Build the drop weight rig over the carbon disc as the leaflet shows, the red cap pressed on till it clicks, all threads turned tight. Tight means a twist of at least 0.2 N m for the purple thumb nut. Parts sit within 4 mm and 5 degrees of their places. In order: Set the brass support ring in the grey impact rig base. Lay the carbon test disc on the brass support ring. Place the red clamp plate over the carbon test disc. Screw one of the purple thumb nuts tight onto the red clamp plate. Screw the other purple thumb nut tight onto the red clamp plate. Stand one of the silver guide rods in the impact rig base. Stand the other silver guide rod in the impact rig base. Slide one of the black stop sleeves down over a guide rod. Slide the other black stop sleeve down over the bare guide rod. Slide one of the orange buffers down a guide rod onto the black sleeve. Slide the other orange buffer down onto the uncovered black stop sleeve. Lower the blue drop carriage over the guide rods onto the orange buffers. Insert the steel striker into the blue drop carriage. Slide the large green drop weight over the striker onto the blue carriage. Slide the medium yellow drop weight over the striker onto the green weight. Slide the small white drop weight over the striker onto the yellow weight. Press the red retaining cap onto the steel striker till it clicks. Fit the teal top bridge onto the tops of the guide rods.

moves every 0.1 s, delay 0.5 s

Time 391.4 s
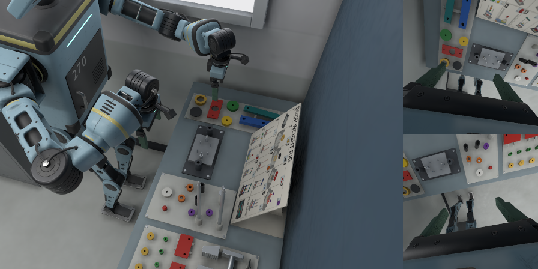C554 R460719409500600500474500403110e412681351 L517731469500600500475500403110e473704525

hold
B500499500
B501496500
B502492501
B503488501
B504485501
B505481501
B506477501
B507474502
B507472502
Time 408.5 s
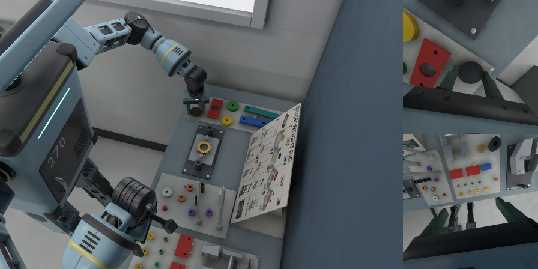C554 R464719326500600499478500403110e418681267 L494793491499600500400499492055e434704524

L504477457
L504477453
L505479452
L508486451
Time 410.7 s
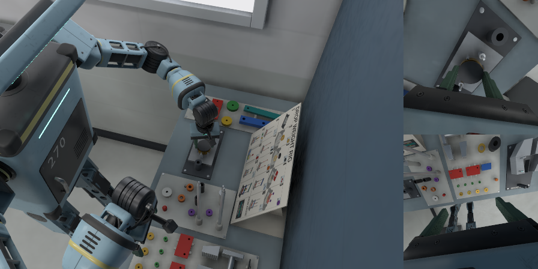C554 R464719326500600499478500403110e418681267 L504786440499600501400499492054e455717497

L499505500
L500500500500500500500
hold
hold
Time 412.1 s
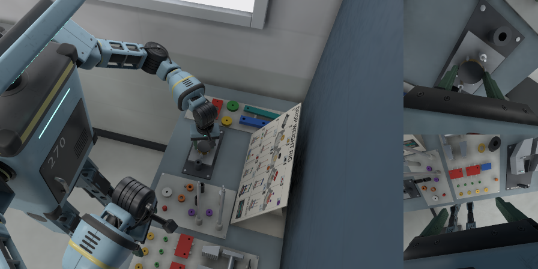C554 R464719326500600499478500403110e418681267 L504788440499600501400499492064e454718497

L504482516501501500500
L505480529501503500500
L508481541501505500500
L510483548500507500497
L512491552500510500500
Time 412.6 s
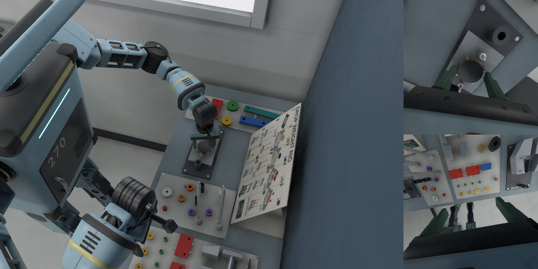C554 R464719326500600500478500403110e418681267 L504787441499600501400499492064e454718497

L513501552499513500500
L513512550499515500500
L514518550499515500500
L512520547500512500500
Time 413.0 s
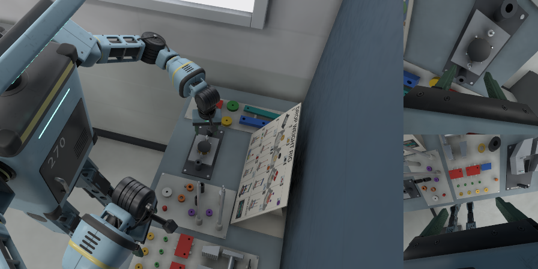C554 R464719326500600500478500403110e418681267 L506779454499600502400499497064e452712504

L511519545500508500500
L509514535
L506510523500502499500
L503505511
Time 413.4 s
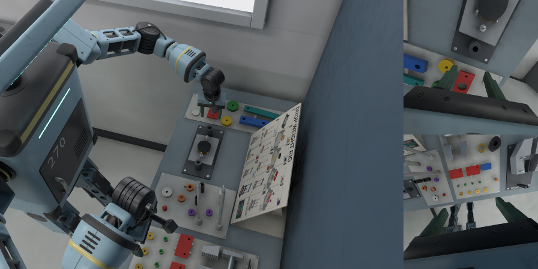C554 R464719326500600500478500403110e418681267 L512780476499600501401499517061e447707513

L501502504501500500500
hold
hold
hold
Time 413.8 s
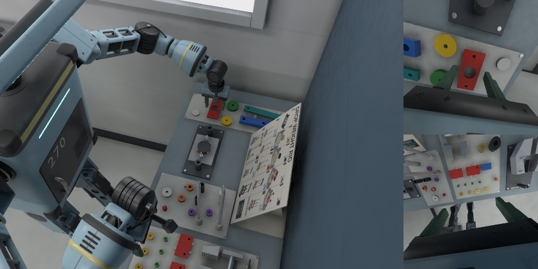C554 R464719326500600499478500403110e418681267 L516788494500600500404500527061e446708513

L500506500
L500511500
L499513500
L500510500
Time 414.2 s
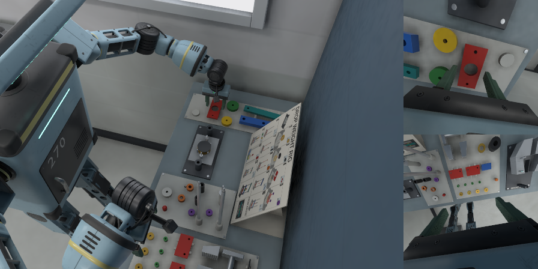C554 R464719326500600499478500403110e418681267 L517788495500600501404499527061e446708513

L500506500
hold
hold
L500500500500500500474
hold
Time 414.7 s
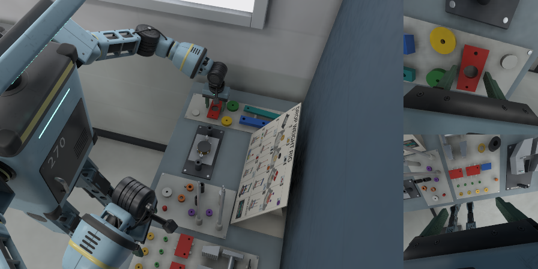C554 R464719326500600499478500403110e418681267 L516792495499600501404499527061e447710512

hold
hold
L500499500
L500492499
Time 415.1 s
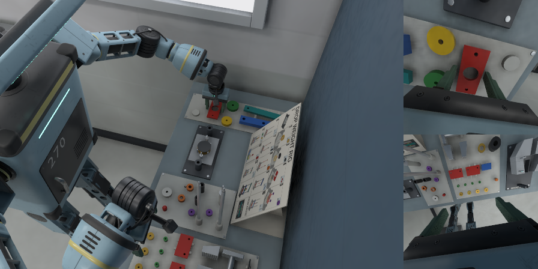C554 R464719326500600499478500402110e418681267 L516793495500600501404499527061e447710511

L500484497
L500477489e500488506
L498474479
L496472468
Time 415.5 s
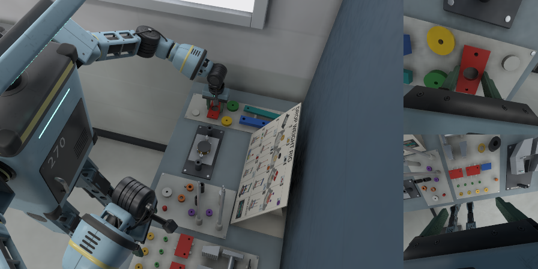C554 R464719326500600499478500403110e418681267 L516793495500600501404499527049e447710511

L494473461
L491477455
L489483453
L487491451
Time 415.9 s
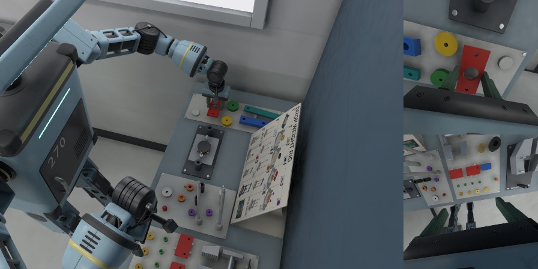C554 R464719326500600499478500403110e418681267 L516786492500600501404500527049e447708513

L487496451
L486503450
L486507452e511510481
L487510456
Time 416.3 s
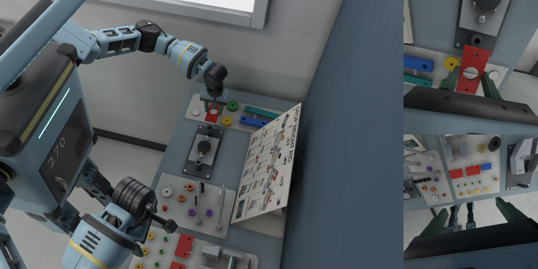C554 R464719326500600499478500403110e418681267 L513776475500600501404499527049e448705513

L490509464499500500500
L493511477
L497511489
L499508496
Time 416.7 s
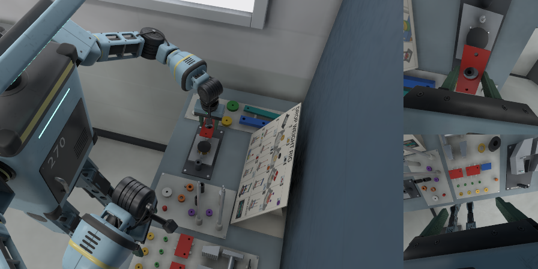C554 R464719326500600499478500403110e418681267 L507776451499600501404499527049e453710505

hold
hold
hold
hold
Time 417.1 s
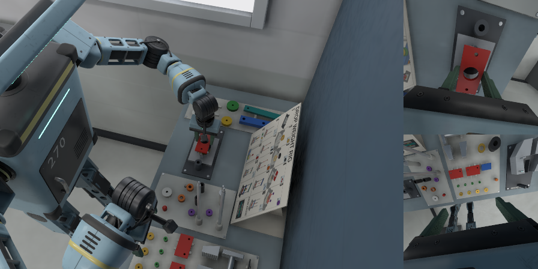C554 R464719326500600499478500402110e418681267 L504779441499600500404499527049e455713499

hold
L500501501
L500503501
L500505501
L500505500
L500505500
L499505500
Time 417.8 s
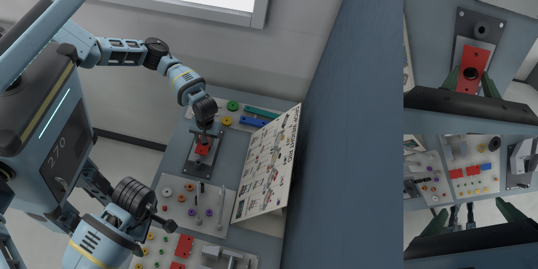C554 R464719326500600499478500403110e418681267 L504781440500600500404500527049e455714499

L499506500
L500506500
L500506500
L500505500
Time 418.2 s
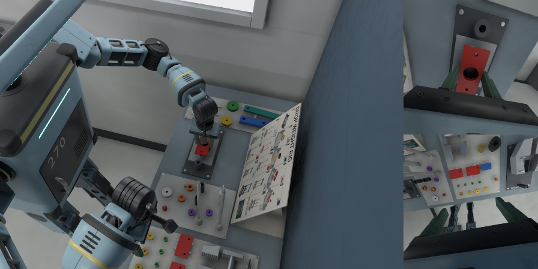C554 R464719326500600499478500403110e418681267 L504783440499600500404499527049e455715498

L500505500
L500504500
L500500500
hold
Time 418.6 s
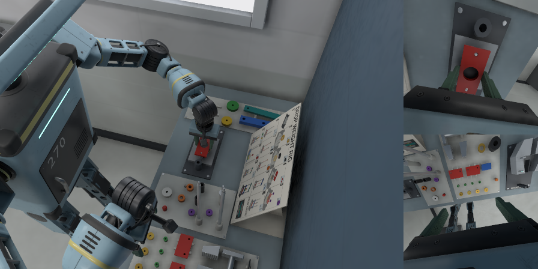C554 R464719326500600499478500403110e418681267 L504786440499600500404499527049e455716498

hold
hold
hold
hold
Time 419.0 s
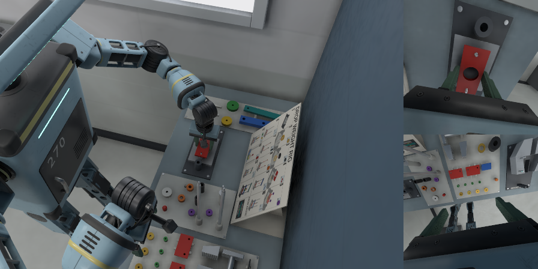C554 R464719326500600500478500403110e418681267 L504787440500600500404500527049e455717497

L500500500500500500510
L500500500500500500509
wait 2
L500499499
L500494497
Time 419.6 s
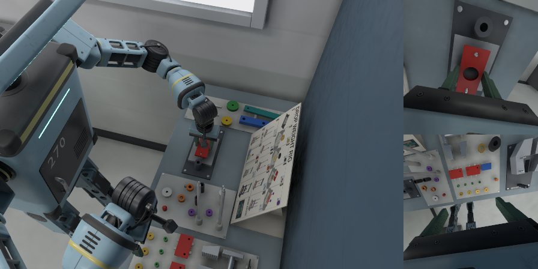C554 R464719326500600500478500403110e418681267 L504787440500600500404500527049e455717498

L499487493499499500500
L496484481497497501500
L492484468496496501500
L490485456495495501500
L490486450494494502481
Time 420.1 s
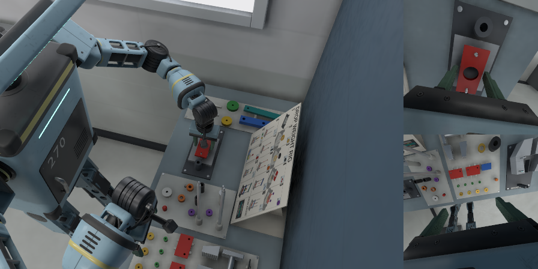C554 R464719326500600499478500403110e418681267 L504786440500600500404500527058e455716497

L490488447494494502500
L491492447494494501500
L491495446494494501500
L490497446494494501500
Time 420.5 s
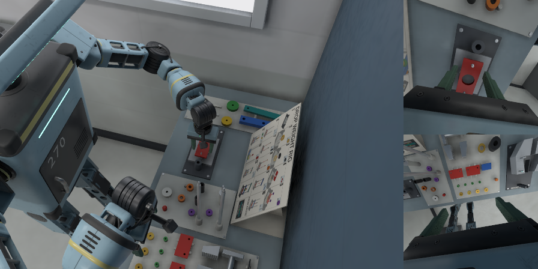C554 R464719326500600499478500403110e418681267 L501780430499600496403500522058e456716495

L490498446494494500500
L489500446494494500500
L489504451494494500500
L489509455494493500500
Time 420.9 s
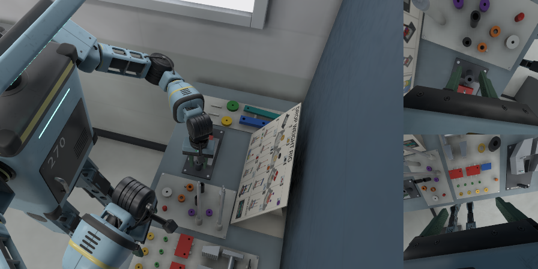C554 R464719326500600499478499403110e418681267 L497775407498599487401499513039e460720483

L494519465494493500500e495510478
L499528475495493500500
L503528486497494500500
L503521492498496499500
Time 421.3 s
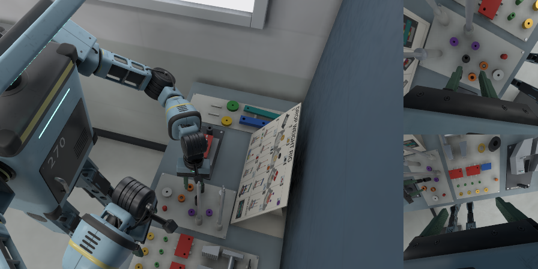C554 R464719326500600499478499403110e418681267 L493775384498598478400499505039e462724468

L502511497498498499500
L500504500
hold
hold
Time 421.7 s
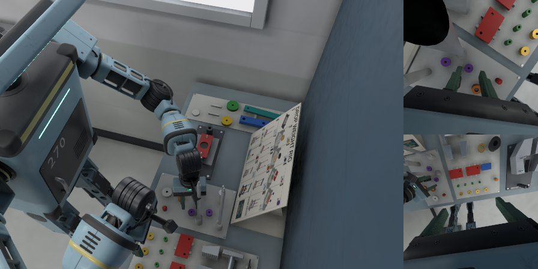C554 R464719326500600499478500402110e418681267 L491785370501596471400499493039e459730456

hold
L500506500
L501511500
L500513500
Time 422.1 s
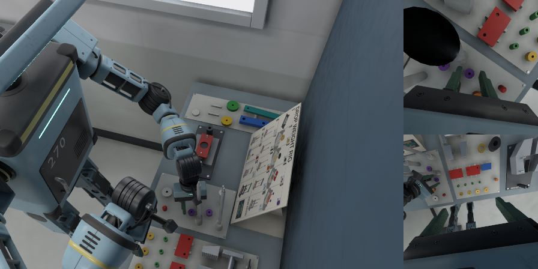C554 R464719326500600499478500402110e418681267 L492788369502595469400500492039e458731456

L500511501
L500507501
hold
hold
L500500500500500500473
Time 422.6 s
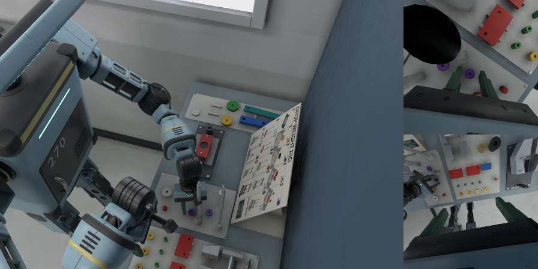C554 R464719326500600499478500403110e418681267 L492791369502595469400500492039e457732455

hold
hold
hold
L500498500
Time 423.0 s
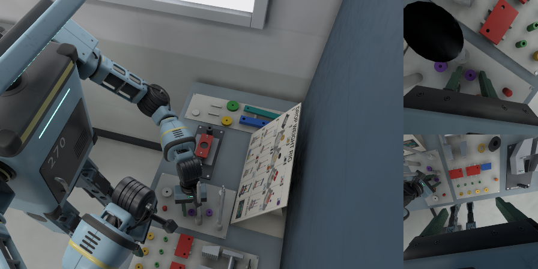C554 R464719326500600499478500403110e418681267 L492793370502595469400500492039e456733455

L499491500
L497484502
L489479510
L482477520
L483476533
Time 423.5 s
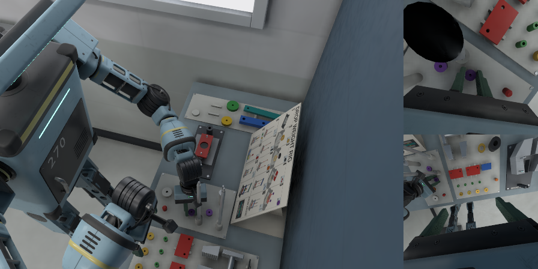C554 R464719326500600499478500403110e418681267 L492793370502595469400500492025e456733455

L489477543
L500481549
L509485552
L516489552
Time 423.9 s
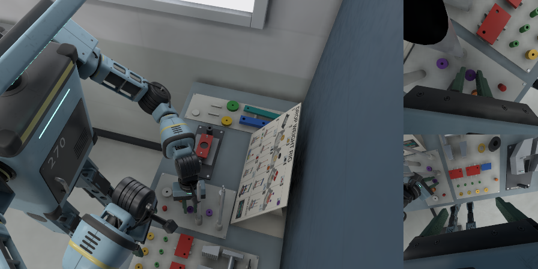C554 R464719326500600500478500403110e418681267 L490787371503595469400500492025e457732458

L519492552
L521496551
L522499551
L521503547
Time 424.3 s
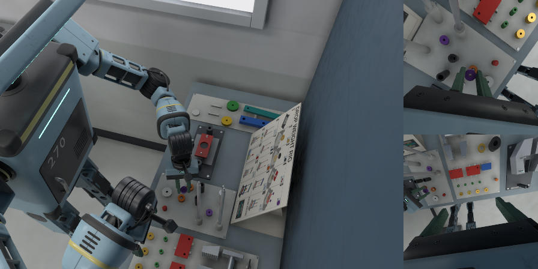C554 R464719326500600500478500403110e418681267 L485778388503595469400500491025e455730477

L518507539501500500500
L512510525
L507511513
L503507505
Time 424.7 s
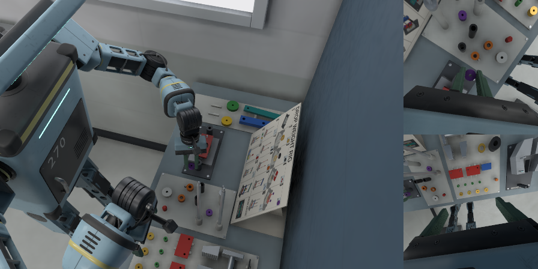C554 R464719326500600500478500403110e418681267 L494774413502595469400500492025e451722497

hold
hold
hold
hold
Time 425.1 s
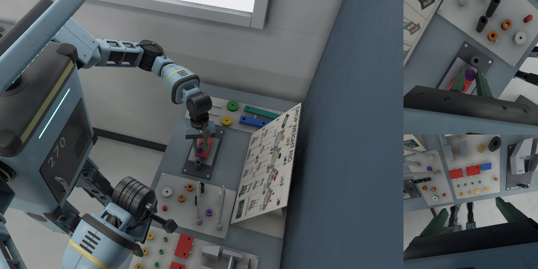C554 R464719326500600500478500403110e418681267 L500777427502595469400499492025e449720502

L499501500
hold
L500503500
L500504500
L500506500
L500506500
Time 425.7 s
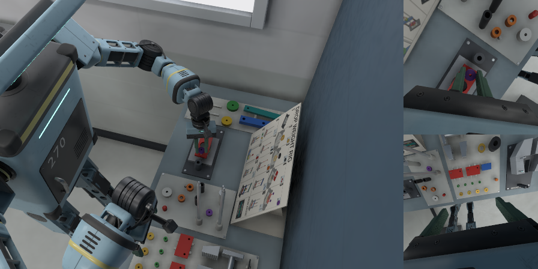C554 R464719326500600499478500403110e418681267 L501778428502595470400500492025e449720502

L500506500
L500506500
L500504500
hold
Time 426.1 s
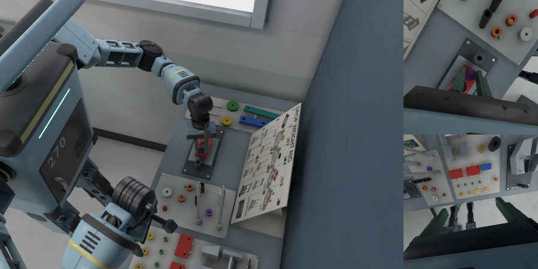C554 R464719326500600499478500403110e418681267 L501780428502595470400500492025e449720502

hold
L500500500
hold
hold
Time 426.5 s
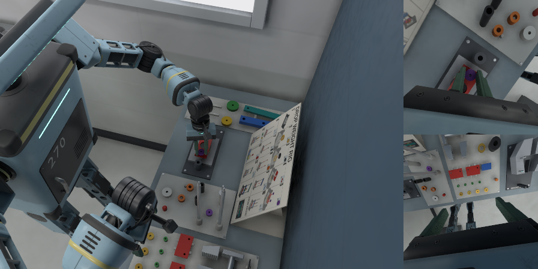C554 R464719326500600499478500402110e418681267 L501782428502595470400500492025e448721502

hold
L500500500500500500510
L500501500500500500507
L500502500
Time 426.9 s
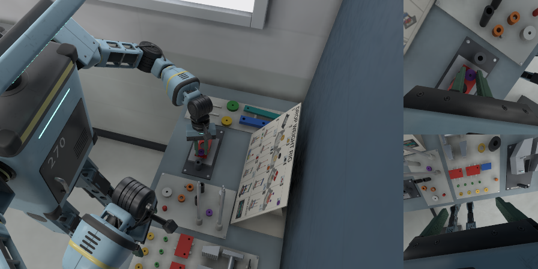C554 R464720326500600500478500403110e418681267 L501782428502595470400500492025e448721502

hold
hold
L500500500502498501500
L500501501504495501500
L500501501507492501500
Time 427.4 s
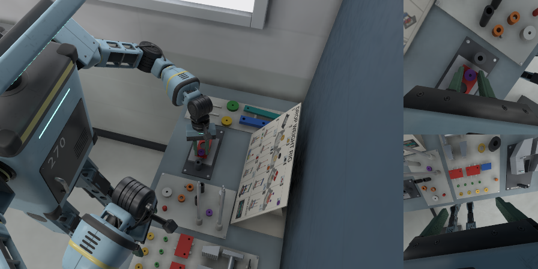C554 R464719326500600499478500402110e418681267 L501782428502595470400500492032e448721502

L500501501510490502500
L500501501511489503500
L500502502512489503500
L500502502512489503500
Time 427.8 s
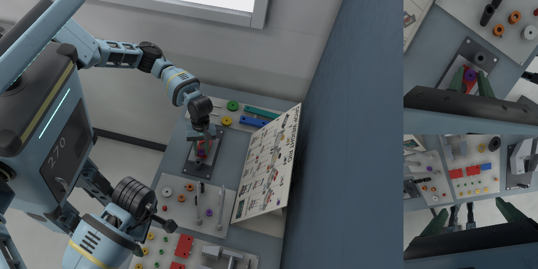C554 R464719326500600499478500403110e418681267 L501783428502596471401499490032e449721501

L500501501510490503500
L500500501507493502500
L500501501505492501500
L500500501502483501500
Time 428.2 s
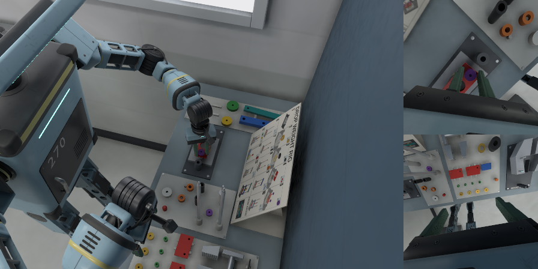C554 R464719326500600499478500403110e418681267 L501783429502599483403499477032e451722497

L500500500500471500500
L500500500500459500500
L499501500500450500500
L500500500500446500500
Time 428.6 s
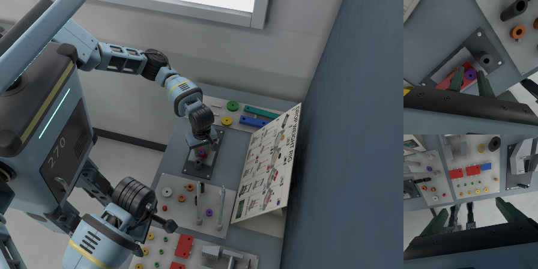C554 R464719326500600499478500403110e418681267 L501783429500600498407499463032e454722492

L500500500500446500500
L500500500500446501500e494510494
L500501500500446500500
L500500501501445500500
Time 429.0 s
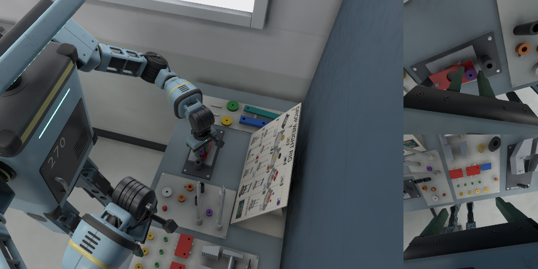C554 R464719326500600499478500402110e418681267 L501783429500600500436500423032e453726489

L499500500500445500500
L500500500500446500500
L500501500500446500500
L500500500500445500500e491512488
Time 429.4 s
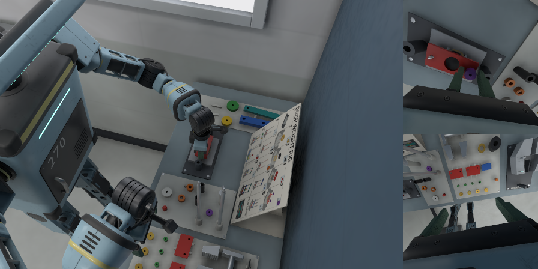C554 R464719326500600500478500403110e418681267 L501783429499600500500500400032e450730487

L500500500500448500500
L500500500500456500500
L499501500500470500481
L500500500500497500500
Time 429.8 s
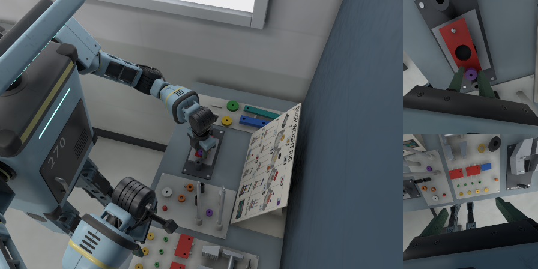C554 R464719326500600500478500403110e418681267 L501783430500600500572500431032e446736483

L501500500500523500500
L500500500500542500500
L500500500500552500500e512485515
L500500500500555500500
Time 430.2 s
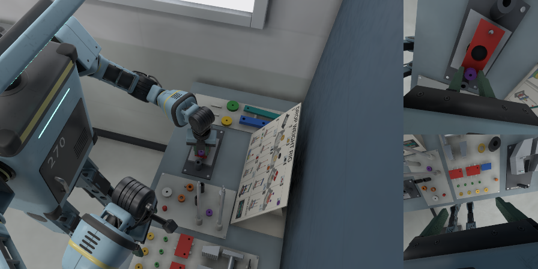C554 R464719326500600499478500403110e418681267 L501784429499600500600501499032e442741478

L500500500500556500500
L500500500500556499500
L500500499500556499500
L500500499500556500500
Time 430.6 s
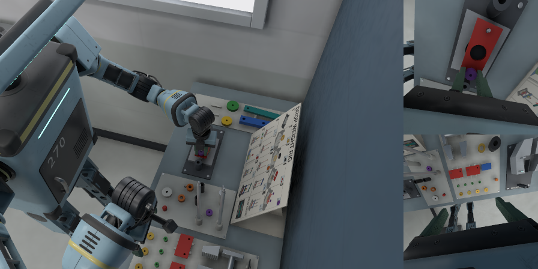C554 R464719326500600499478500403110e418681267 L501784429499600500594500467025e445738481

L500500499500556500500
L500500499500556500500
L500500499500556500500
L500500499500556500500e509486507
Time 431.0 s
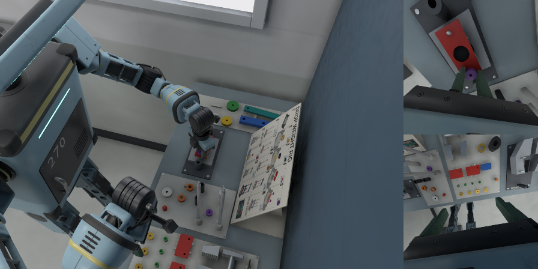C554 R464719326500600500478500403110e418681267 L501784430500600500540500408025e449732486

L500500499500556500500
L500500499500556500500
L500500499500556500500
L500500499500556500500
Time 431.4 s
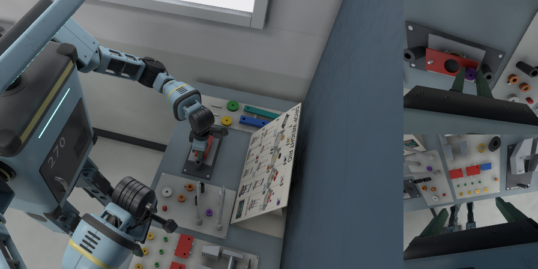C554 R464719326500600499478500402110e418681267 L501784430500600500460500408025e452727489

L500500499499557500500
L500500499499556500500
L500500499500556500500
L500500499500556500500
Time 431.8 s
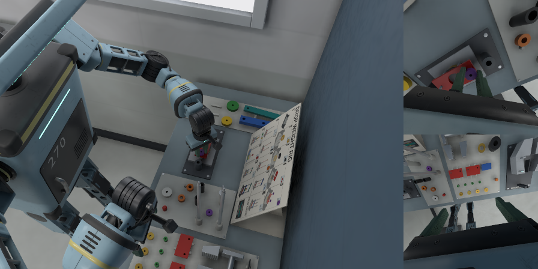C554 R464719326500600499478500402110e418681267 L501784430499600501409500458025e455723491

L500500499499556500500
L500500499499556500500
L500500499500556500500e505489501
L500500499499556500500
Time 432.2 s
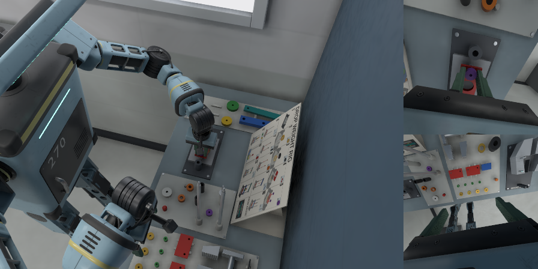C554 R464719326500600499478500403110e418681267 L501784430499600500408499538025e457718492

L500500499499554500500
L500500499499546500500
L500500499499535500500
L500500499499519500500
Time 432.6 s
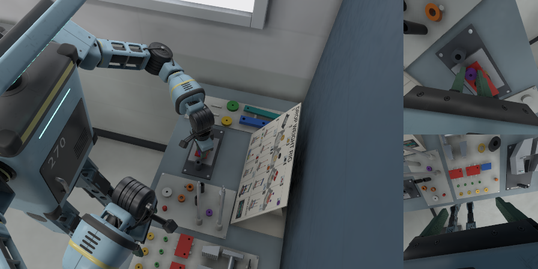C554 R464719326500600499478500403110e418681267 L501784430499600501475499597025e460714492

hold
L500500499500501500500
hold
hold
